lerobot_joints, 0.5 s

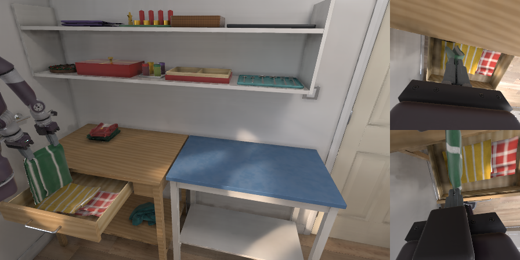R joints -57 45 -8 128 114 -9 -74, 302 119 987, 24 10 -97, 27 -96 -3, 3. L joints -7 26 27 105 -9 14 -149, 443 152 984, 15 2 -99, 27 -96 2, 7. Torso joints 810. Base. Camera -120 -969 1537, 81 41 -42, 45 -89 1
{"right_j1.pos": -56.7, "right_j2.pos": 44.8, "right_j3.pos": -8.5, "right_j4.pos": 127.7, "right_j5.pos": 113.5, "right_j6.pos": -9.2, "right_j7.pos": -73.7, "right_grip.pos": 3, "left_j1.pos": -6.8, "left_j2.pos": 25.9, "left_j3.pos": 27.2, "left_j4.pos": 104.6, "left_j5.pos": -8.6, "left_j6.pos": 14.0, "left_j7.pos": -149.4, "left_grip.pos": 8, "t1.pos": 810.0, "forward.pos": 0.0, "left.pos": 0.0, "turn_left.pos": 0.0}

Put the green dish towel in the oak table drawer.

{"right_j1.pos": -55.3, "right_j2.pos": 41.0, "right_j3.pos": 13.8, "right_j4.pos": 115.0, "right_j5.pos": 76.1, "right_j6.pos": -8.2, "right_j7.pos": -37.3, "right_grip.pos": 1, "left_j1.pos": -8.4, "left_j2.pos": 32.2, "left_j3.pos": 31.0, "left_j4.pos": 99.6, "left_j5.pos": -14.1, "left_j6.pos": 9.3, "left_j7.pos": -142.3, "left_grip.pos": 7, "t1.pos": 810.1, "forward.pos": -0.1, "left.pos": 0.2, "turn_left.pos": 0.0}
